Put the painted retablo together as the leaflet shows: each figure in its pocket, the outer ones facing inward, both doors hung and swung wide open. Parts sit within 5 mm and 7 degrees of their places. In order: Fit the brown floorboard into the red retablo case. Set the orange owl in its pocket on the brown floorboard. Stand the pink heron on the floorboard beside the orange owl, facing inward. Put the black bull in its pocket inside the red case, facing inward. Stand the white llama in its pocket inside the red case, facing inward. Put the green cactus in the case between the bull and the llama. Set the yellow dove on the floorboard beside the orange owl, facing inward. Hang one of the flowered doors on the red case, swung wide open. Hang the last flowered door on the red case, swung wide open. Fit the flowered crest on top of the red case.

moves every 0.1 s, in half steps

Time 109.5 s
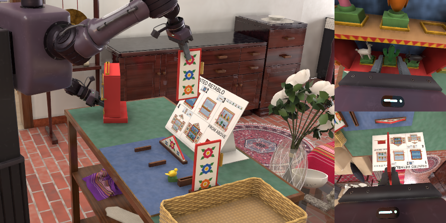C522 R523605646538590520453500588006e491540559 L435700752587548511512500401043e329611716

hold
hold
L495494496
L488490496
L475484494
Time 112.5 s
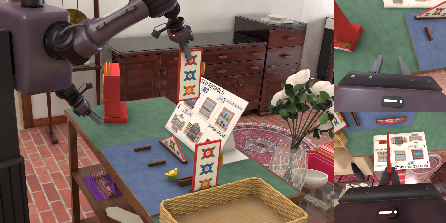C522 R524605643539590519455501589006e492540555 L432692682567573515525497403041e325612712

B493460455
B492452445
B491449441
B490451444
B492457452
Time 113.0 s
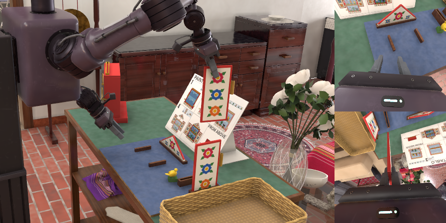C522 R545606587541591512473499596006e494540510 L462692645568573502505498400041e362612697

B494468463
B497482477
hold
hold
hold
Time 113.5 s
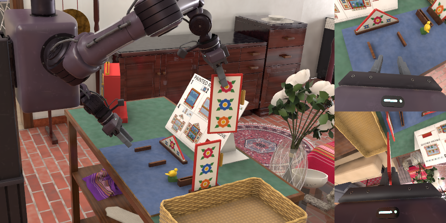C522 R547605568542590508481500598006e492539495 L469692632568573496498497400041e374611691

hold
hold
hold
hold
hold
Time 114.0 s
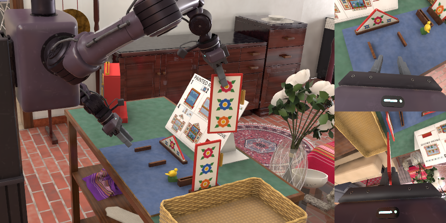C522 R548605568542590508481500598006e492540494 L469692631568573496497498400041e375612691

hold
hold
L505498489500498503503
L515498476
L529500460500496507500
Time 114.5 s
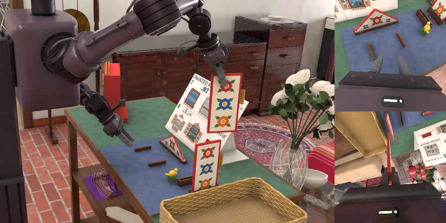C522 R547605569542590508481500598006e492540494 L471692629567574497498497400041e377614690

L543500445501494513500
L551500433502492514500
L555500428501492516500
L554498426499492514500
L553498427499492514500
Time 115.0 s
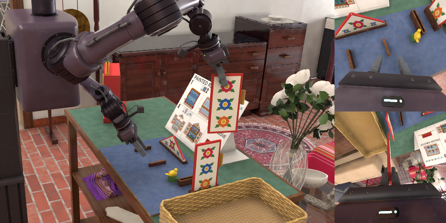C522 R548606568542590508481500598006e492540494 L486692612557582502506498400044e396631677

L554500426501492516500
L553500427501492516500
L550498432499494514500
L545498439501494513500
L532498456500496510500
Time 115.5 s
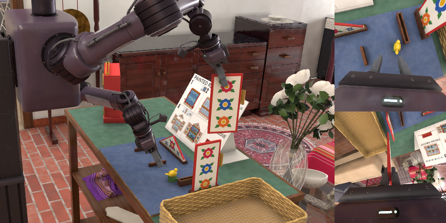C522 R548606568542590508481500598006e492540494 L501693592544589506513500401044e412645648

L517496473499498504500
L505498489
L498498499500500500500
hold
hold
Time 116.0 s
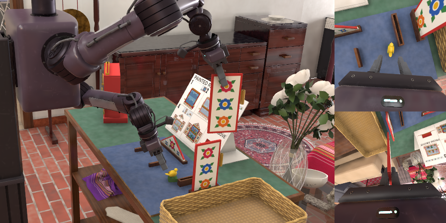C522 R548605568542590508481500598006e492540494 L503692589542591506514500401044e415645643

L503506500
L507518500
L515534503
L521546505e521488505
L521546505
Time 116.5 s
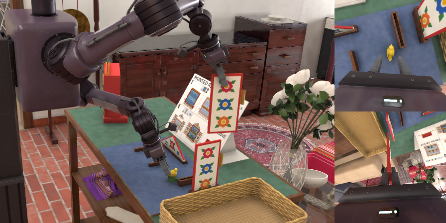C522 R548606568542590508481500598006e492540494 L507700589542591506514500401044e418643644

L516540502
L510526500
L504514501
hold
hold
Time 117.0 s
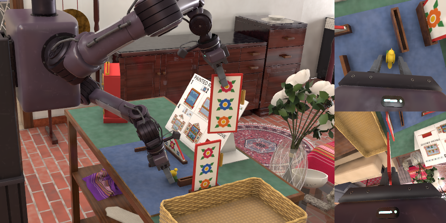C522 R548605568542590508481500598006e492540494 L510707589542591506514500401044e421642644

L497498500500500500460
L497500500500500500460
L497498500500500500460
hold
L497498500
L497500500500500500464
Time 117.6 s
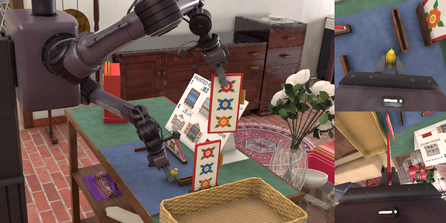C522 R548605568542590508481500598006e492540494 L510707589542591506514500401023e421642644

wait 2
L497496500
L497488500
L496476502
L490464510500496500500
L480454520500490500500
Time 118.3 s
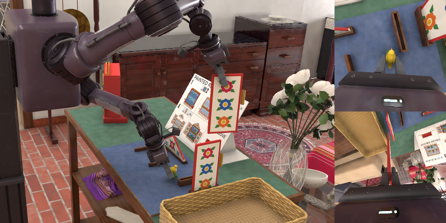C522 R548606568542590508481500598006e492540494 L510702590542591507515500401023e420642644

L462454539500480500500
L447458555500474500500
L442464559500472500500
L447470555501474498500
L461478541503480500500
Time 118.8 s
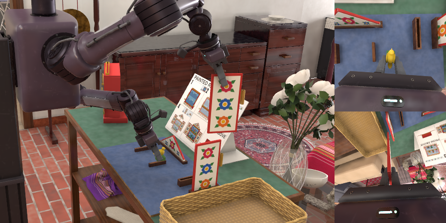C522 R548605568542590508481500598006e492540494 L497691603540590515536500407023e405648647

L476486527502488501500
L489494512500494500500
hold
L497498500
hold
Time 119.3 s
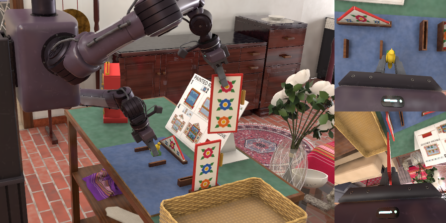C522 R548606568542590508481500598006e492540494 L494689607539590518542500409023e402648647

B500501501
B501508509
B502522524
B503537539
B503549551
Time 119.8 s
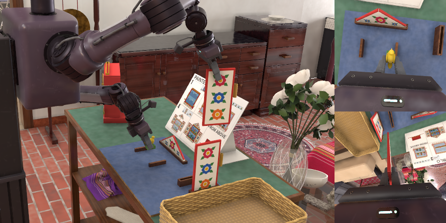C522 R543606591541590512472499596006e493539510 L486689625537590522549501413023e392648656

B503554557
B503554556
B503547549
B503535538
B501520523
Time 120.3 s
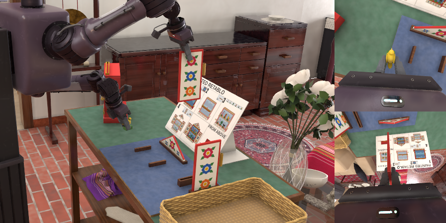C522 R523605643539590518455501589006e491540553 L461689666533590527564499423023e364648678

hold
hold
hold
hold
hold
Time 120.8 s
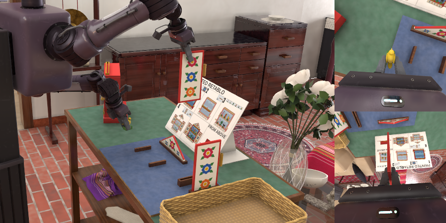C522 R524606642538590519455500589006e490540556 L462689664532590528565500424023e362648679

hold
hold
hold
hold
hold
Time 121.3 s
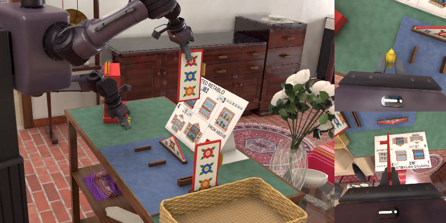C522 R524606642538590519455500589006e490540556 L461689665532590528565500424023e362648679

L487504508500496500500
L473510517500490500500
L453520527500482500500
L434530536500476500500
L426536540500472500500
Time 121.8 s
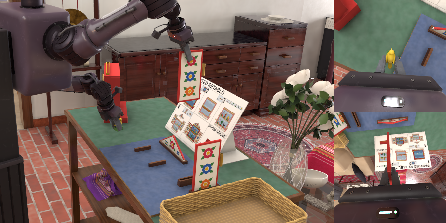C522 R524605643538590519455500589006e490540556 L450695672528591532576500435023e354647683

L426538540500472500500
L446542530500480500500
L470544518500488500500
L487534508
L494524501
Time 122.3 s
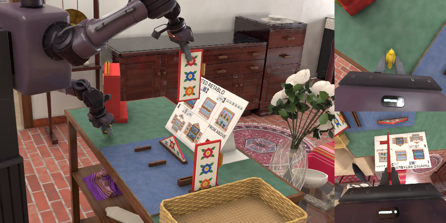C522 R524606643538590519455500589006e490540556 L440706678523590536584500446023e346643692

L497512500
hold
hold
hold
hold
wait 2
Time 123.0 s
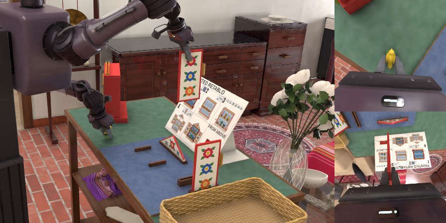C522 R524605643538590519455500589006e490540556 L440707678523591536584500446023e347642692

hold
hold
L497502500
L497504500
L497506500
L498510499
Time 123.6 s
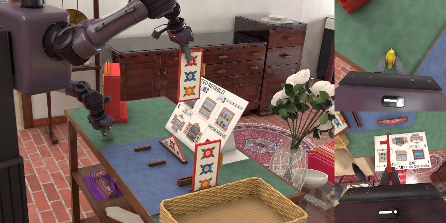C522 R524605643538590519455500589006e490540556 L440708678523591536584500446023e347642693

L500508500
L499504502
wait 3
L497500498500500500517
hold
hold
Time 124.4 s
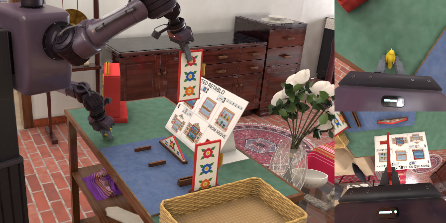C522 R524605643538590519455500589006e490540556 L440709678523591536584500446023e348641694

hold
hold
hold
hold
hold
L498494499
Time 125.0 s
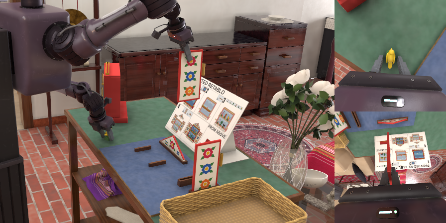C522 R524605643538590519455500589006e490540556 L440709678523591536584500446040e348641694

L495486496
L491472489
L487458483501500498500
L486452482501504496510
L484456488502512494500
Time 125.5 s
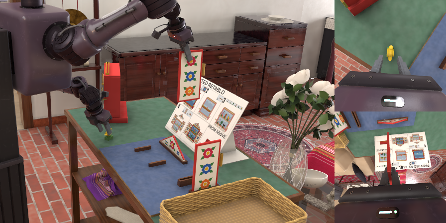C522 R524605642538590519455500589006e490540556 L438699674526590535582499443040e344642691

L489468495503522490500
L495482504505532484500
L495494511504538481500e501398607
L492504514501538481500e490404582
L492508514503538480500e482426551
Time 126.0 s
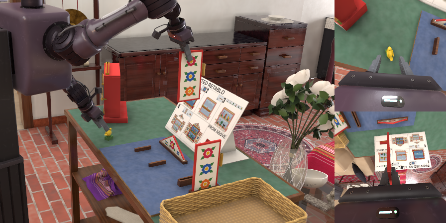C522 R524606643538590519455500589006e490540556 L436697676549583526559489420050e342623712

L492508514505542476500e474440533
L491506516506548475500
L491506519507552473500
L493508517506554472500
L491508516506554472500
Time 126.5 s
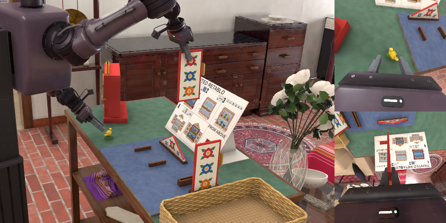C522 R523605643538590519455500589006e490540556 L434699681575567500513486402050e332609718

L489508515506552472500
L488508513506554472500
L488506513506554472500
L486506512504552474500
L486506509503548475500
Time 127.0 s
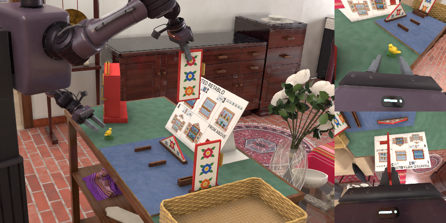C522 R523605643538590519455500589006e490540556 L431701685580547464461495408050e330606718

L490504507504538481500
L492504504502526487500
L494500501501514491500
hold
L500498497500502500500
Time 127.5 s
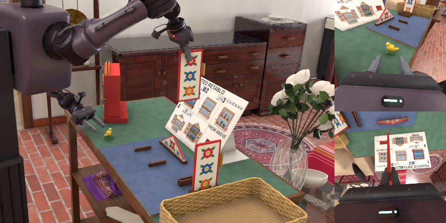C522 R523605643538590519455500589006e490540556 L429702686577540451446500416050e334607719

hold
hold
L502502497
L510506493
L522510484
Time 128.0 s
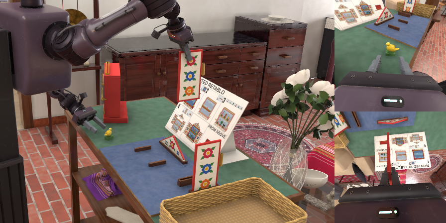C522 R523605643538590519455500589006e490540556 L431703685577541450446500416050e335608719

L533516475
L535518476
L528514478
L519508487
L511504491
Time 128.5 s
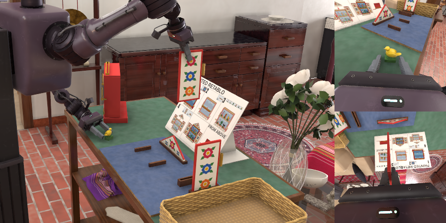C522 R524606643538590519455500589006e490540556 L439707680577540450445500416050e342614718

L504502495
hold
hold
L498500499500500500460
L500500497500500500460
L500498497500500500460
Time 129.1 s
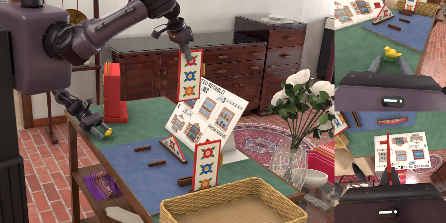C522 R524605643538590519455500589006e490540556 L440708680577541450446500416046e343614717

L498498499
L497498500500500500461
hold
L498496499
L500484497e502488507
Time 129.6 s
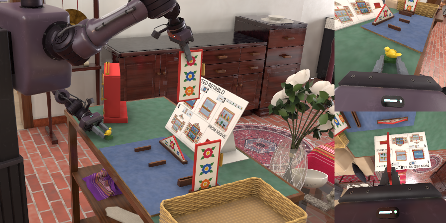C522 R524605643538590519455500589006e490540556 L440707680577541450446500416033e343614717

L496468502500498500500
L481452513500492500500
L461444526500484500500
L444442539500476500500
L435444552501472498500
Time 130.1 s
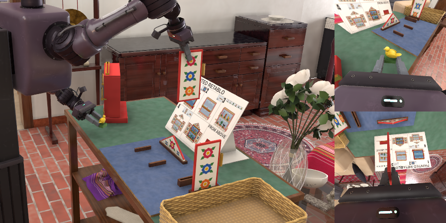C522 R524605643538590519455500589006e490540556 L432695686582541460456500410033e330604719

L436446560500470497500
L444448566498470499500
L455448571498470499500
L466448577501472498500
L476450584501472498500
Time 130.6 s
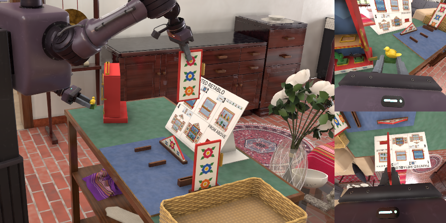C522 R523605643538590519455500589006e490540556 L417679708591541487486500401033e310590713

L482452589500472500500
L490450595500472500500
L497454592500474500500
L503464577500478500500
L510476557500484500500
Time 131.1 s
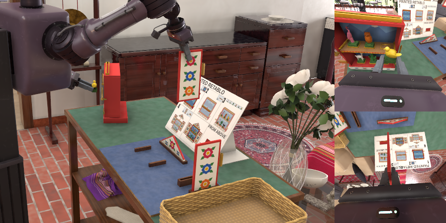C522 R523605643538590519455500589006e490540556 L416668732591541508509500400033e304583709

L518492533501490498500
L526504512
L528510503
L529510501
L529508501
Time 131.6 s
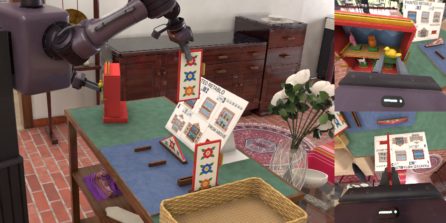C522 R523605643538590519455500589006e490540556 L424670735591540511512500401033e308587712

L530506500
L529504501
L530500502e528510516
L532498501
L529498501
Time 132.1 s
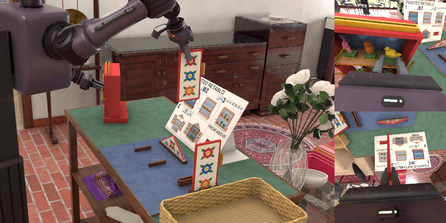C522 R523605643538590519455500589006e490540556 L433671736591540511512500401033e315590716

L521502498
L513502499
L506500499
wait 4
L500498497
hold
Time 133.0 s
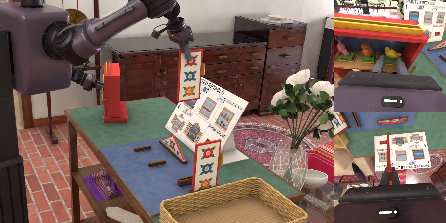C522 R523605643538590519455500589006e490540556 L435671737591540511512500401033e317591717

L499496494
hold
L498498499
hold
L501500498500500503500
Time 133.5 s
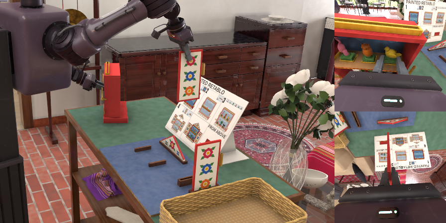C522 R523605643538590519455500589006e490540556 L435671736591540511512500401033e317591717

L503500500
L503502500500498503500
L500506500500498503500
L500506497500500503500
L500504497
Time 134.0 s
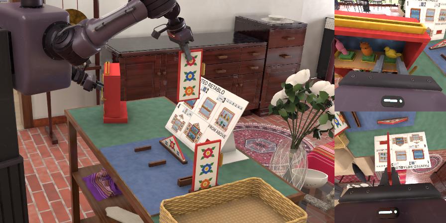C522 R523605643538590519455500589006e490540556 L436673737590543512513500401033e318592717

hold
hold
R497498498 L500498497500500500510
R486502505500496500500 L500498497500500500508
R472508514500492500500 L497498498
R449516529500486500500 L490494497
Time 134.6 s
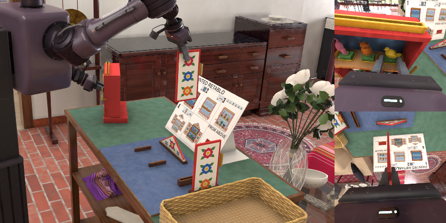C522 R521606645538590520452500588006e491540557 L436673737590543512513500401043e318592717

R427522543500480500500 L481490496
R413524548500476500500e499492542 L465482494
R411526551500474500500e496490546 L450478491
R408526552502474501500e497492552 L443480483498496506500
R408526552502474501500e498496558 L441488472496492512500
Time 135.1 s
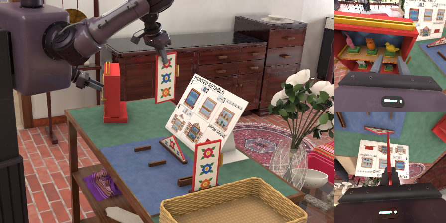C522 R498614659532590528434501575006e490538568 L425669735589545513514500401041e309586713

R412526552502474501500e494496562 L441500462493486520500
R413528551500474500500e490500567 L442516450490480527500
R413526551500476500500e486500569 L445526440487474535500
R411528551502476501500e483502571 L444536432485470541500
R409528553502474501500e480504572 L445538430485468544500
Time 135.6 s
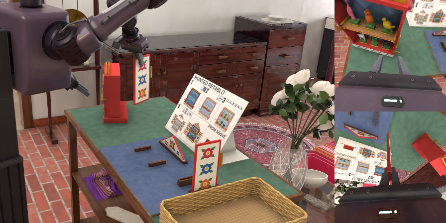C522 R473622674525591535418500557006e487537586 L409674721569569523535497406041e300580706

R411526551500474500500e477506572 L448534435486472539500
R412526550500474500500e473510572 L463524453492480529500
R411526551502474501500e469512569 L477514471494486518500
R411526551502474501500e465514568 L489506485
R409526550500474500500e462516569 L499500492499498504500
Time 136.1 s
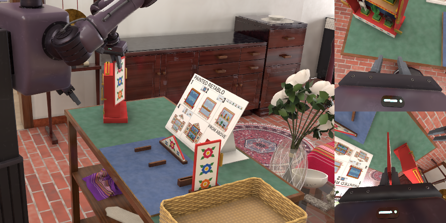C522 R448630690515591539406500535006e478539606 L400680710546584527551500414041e302582708

R410526548500474500500e458520568
R413526548502476501500e454522563
R422528542502478501500e457524555
R435530534502482501500e461524546
R460534521502490501500e475526534
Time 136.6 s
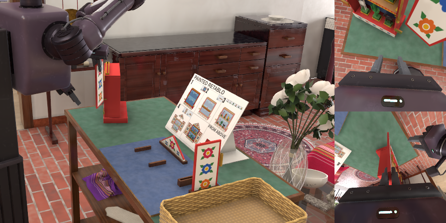C522 R426638703506591542401500514006e467545622 L400680710545585527552500414041e303582709

R484536505500496500500e495536524
R497528498e507536515
R501518496e509526509
Re504514505
R500500497
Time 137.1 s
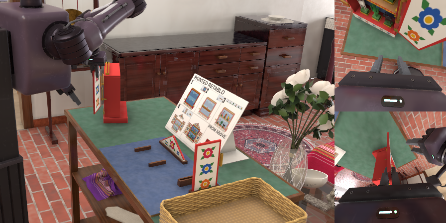C522 R424645704505591542401500512006e467552626 L400680710545585527551500414041e303582709

hold
hold
R501498496
hold
R504498495
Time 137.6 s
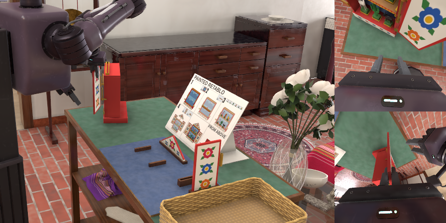C522 R423645704505591542401500512006e467552626 L400680710545585527551500414041e303582709

R504498495 L501500496
R502498494
L500500497
hold
hold
R501498498
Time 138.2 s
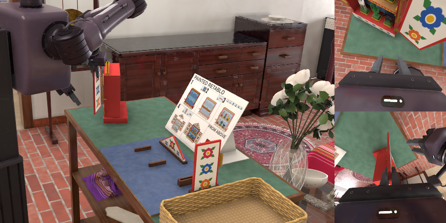C522 R424645704505591542401500512006e468552626 L400680710545585527551500414041e303582709

R503500502e506516502
R506502505502498501500e510524503
R508504506e510522503
R506506502
R501510498
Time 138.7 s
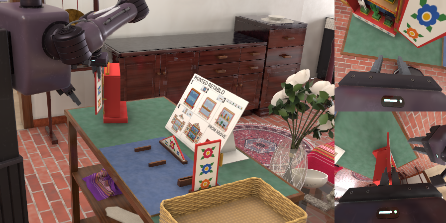C522 R426647706504591542401499511006e470556626 L400680710545585527551500414041e303582709

R500512497
R500514497
R500518497
R501524496500498500500
R505524496500490500500
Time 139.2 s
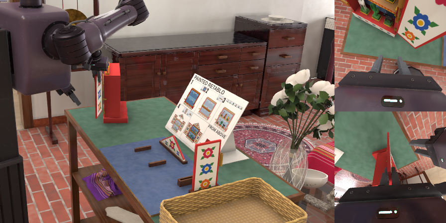C522 R426652706504591542401500511006e470559627 L400680710545585527551500414041e303582709

R510522497500482500500
R512522497502478501500
R512522497503476500500
R512520497501478498500
R510518497500484500500e504506498
